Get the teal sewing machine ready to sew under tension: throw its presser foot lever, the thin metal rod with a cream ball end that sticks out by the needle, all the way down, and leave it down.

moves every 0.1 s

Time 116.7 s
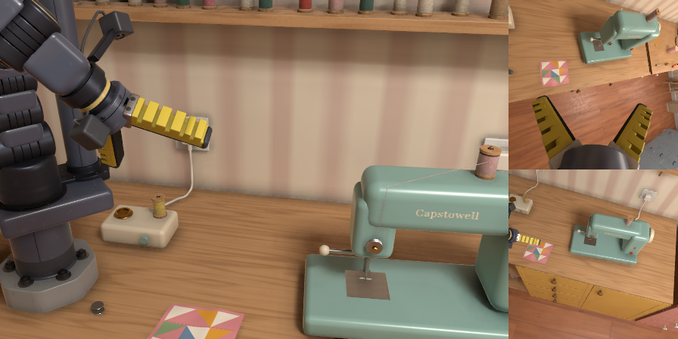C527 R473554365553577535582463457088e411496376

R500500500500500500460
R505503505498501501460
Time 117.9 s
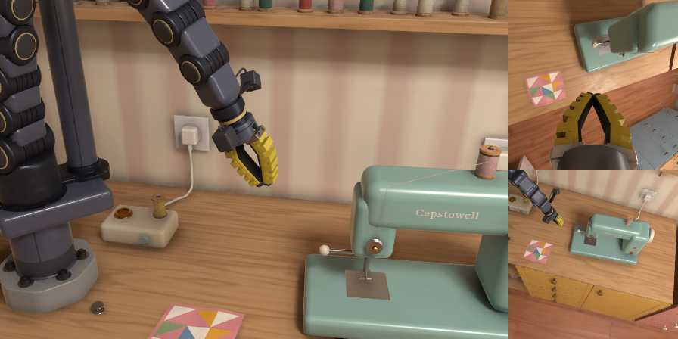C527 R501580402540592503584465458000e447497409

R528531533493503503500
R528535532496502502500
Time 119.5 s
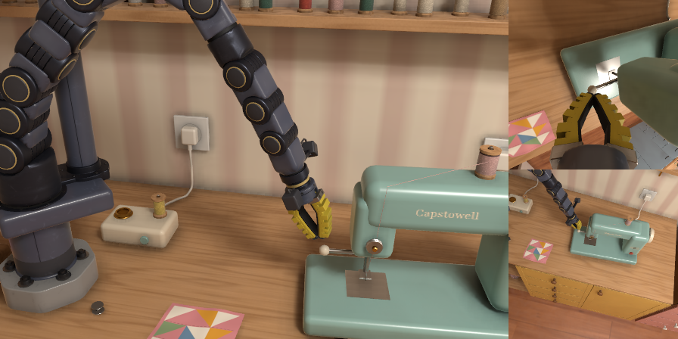C527 R523613418537593497584465458000e480524425

R506517497
R503515499
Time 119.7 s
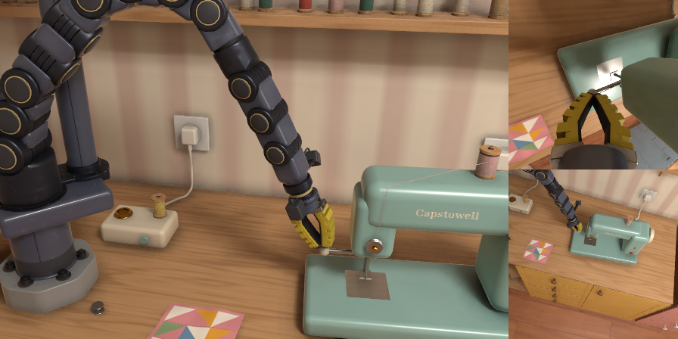C527 R524617417537593497584466457000e482527424

R501514500
R501513500
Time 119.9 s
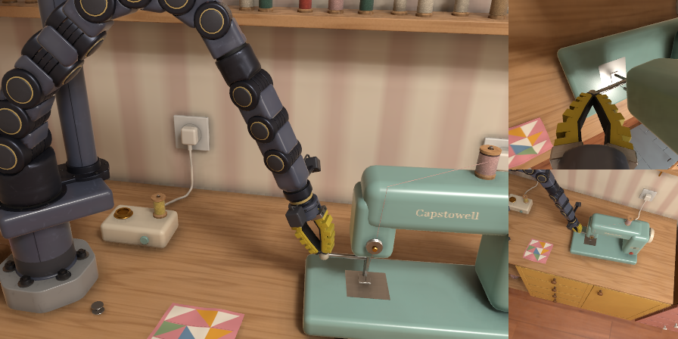C527 R524620417537593497584466457000e483529423

R501511500
R501508500
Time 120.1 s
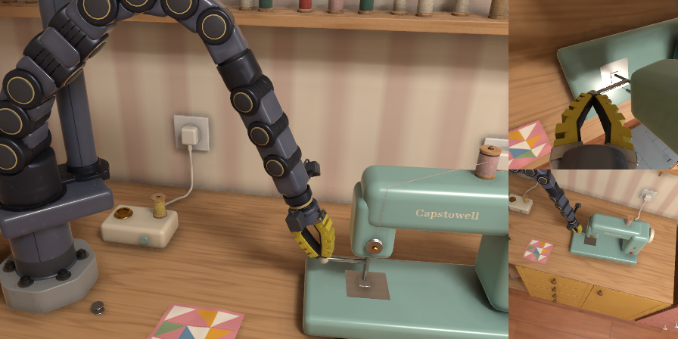C527 R524622417537593497584465458000e484531423

R500506500
hold
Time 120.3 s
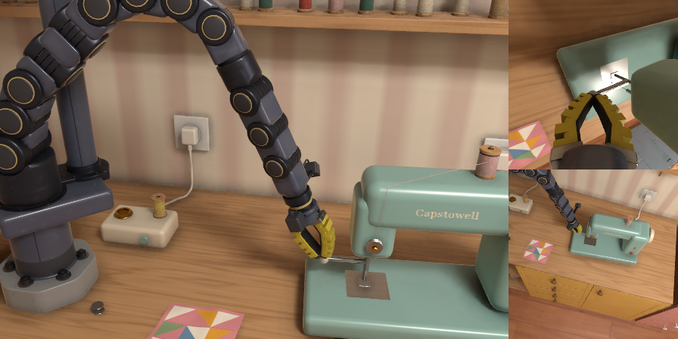C527 R524622417537593497584465458000e484531422

hold
R497493500
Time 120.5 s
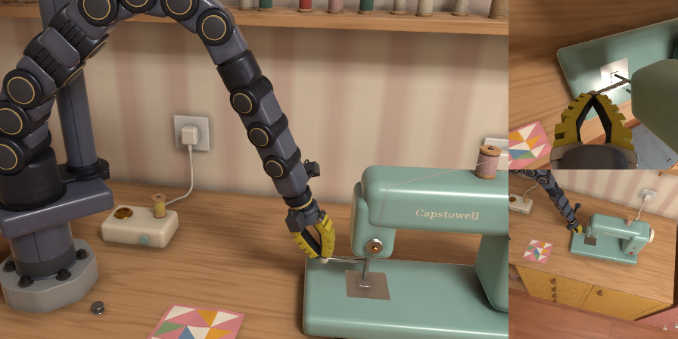C527 R524622417537593497584465458000e484531422

R492480501
R485469501
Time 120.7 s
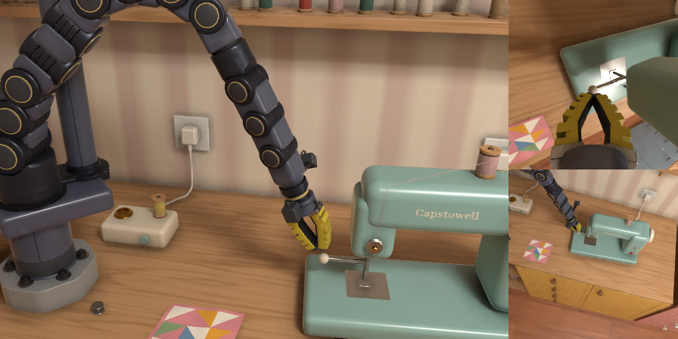C527 R522616418537593497584465458000e482528423

R478464501500500501540
R474465502500500502540
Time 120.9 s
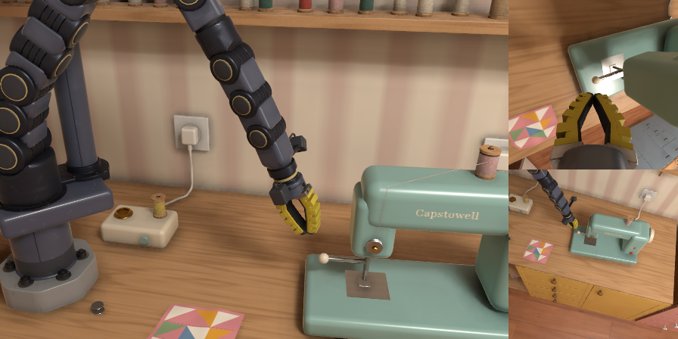C527 R517608418537593498584466458007e476520424

R473468502500500502540
R475476501500500502540
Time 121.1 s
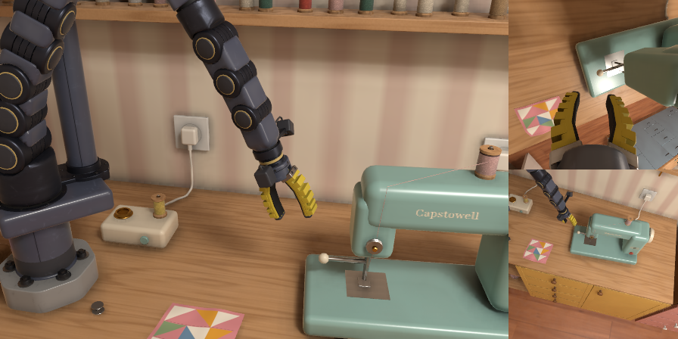C527 R512603418536593498584467458040e470514426

R481483501500500502540
R490491501500500501532
